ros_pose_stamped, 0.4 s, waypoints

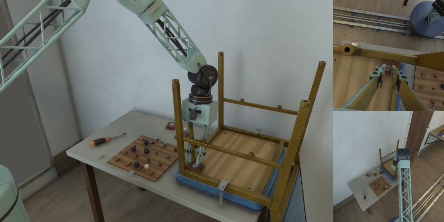R 93 -789 142, -9 12 -99, 73 68 1, 21. Base. Camera -765 -489 803, 88 -19 -44, -24 -97 -6
pose: {position: {x: 0.0927, y: -0.7887, z: 0.1417}, orientation: {x: -0.396, y: -0.915, z: -0.037, w: 0.067}}
gripper: {position: 0.0207}
base: {forward: 0.0000, left: 0.0000, turn_left: 0.000}

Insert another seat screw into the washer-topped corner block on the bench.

pose: {position: {x: 0.0967, y: -0.7926, z: 0.1533}, orientation: {x: -0.389, y: -0.918, z: -0.032, w: 0.071}}
